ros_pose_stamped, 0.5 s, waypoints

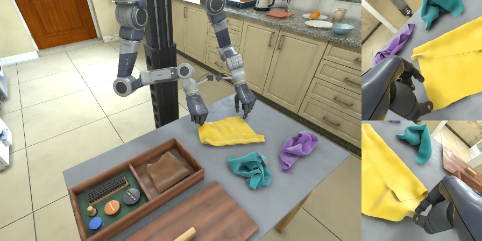R 416 -92 53, 5 -1 -100, 98 -18 5, 0, tips 14 34 124, 17 47 124, 7 45 63, -10 43 56, -22 42 51. L 454 120 44, 4 -1 -100, -99 14 -5, 25, tips 14 -19 124, 16 -75 126, 6 -43 74, -10 -41 63, -22 -39 59. Base. Camera 954 -519 654, -65 39 -65, 53 85 -3
right_pose: {position: {x: 0.4158, y: -0.0915, z: 0.0525}, orientation: {x: 0.766, y: 0.642, z: 0.018, w: 0.019}}
right_gripper: {position: 0.0000}
right_thumb: {thumb_x: 0.0142, thumb_y: 0.0341, thumb_z: 0.1243}
right_index: {index_x: 0.0173, index_y: 0.0470, index_z: 0.1243}
right_middle: {middle_x: 0.0066, middle_y: 0.0451, middle_z: 0.0625}
right_ring: {ring_x: -0.0101, ring_y: 0.0432, ring_z: 0.0557}
right_little: {little_x: -0.0217, little_y: 0.0417, little_z: 0.0511}
left_pose: {position: {x: 0.4545, y: 0.1204, z: 0.0437}, orientation: {x: -0.654, y: 0.756, z: -0.019, w: 0.013}}
left_gripper: {position: 0.0250}
left_thumb: {thumb_x: 0.0141, thumb_y: -0.0192, thumb_z: 0.1239}
left_index: {index_x: 0.0160, index_y: -0.0749, index_z: 0.1262}
left_middle: {middle_x: 0.0061, middle_y: -0.0435, middle_z: 0.0739}
left_ring: {ring_x: -0.0097, ring_y: -0.0411, ring_z: 0.0634}
left_little: {little_x: -0.0216, little_y: -0.0388, little_z: 0.0590}
base: {forward: 0.0000, left: 0.0000, turn_left: 0.000}

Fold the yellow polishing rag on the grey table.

right_pose: {position: {x: 0.4158, y: -0.0916, z: 0.0525}, orientation: {x: 0.766, y: 0.642, z: 0.018, w: 0.019}}
right_thumb: {thumb_x: 0.0166, thumb_y: 0.0518, thumb_z: 0.1184}
right_index: {index_x: 0.0204, index_y: 0.0303, index_z: 0.1161}
right_middle: {middle_x: 0.0066, middle_y: 0.0446, middle_z: 0.0629}
right_ring: {ring_x: -0.0100, ring_y: 0.0428, ring_z: 0.0557}
right_little: {little_x: -0.0213, little_y: 0.0415, little_z: 0.0513}
left_pose: {position: {x: 0.4568, y: 0.1195, z: 0.0381}, orientation: {x: -0.655, y: 0.756, z: -0.018, w: 0.012}}
left_gripper: {position: 0.0256}
left_thumb: {thumb_x: 0.0153, thumb_y: -0.0191, thumb_z: 0.1239}
left_index: {index_x: 0.0155, index_y: -0.0743, index_z: 0.1257}
left_middle: {middle_x: 0.0061, middle_y: -0.0436, middle_z: 0.0738}
left_ring: {ring_x: -0.0097, ring_y: -0.0401, ring_z: 0.0657}
left_little: {little_x: -0.0213, little_y: -0.0389, little_z: 0.0589}
base: {forward: 0.0001, left: 0.0002, turn_left: 0.000}
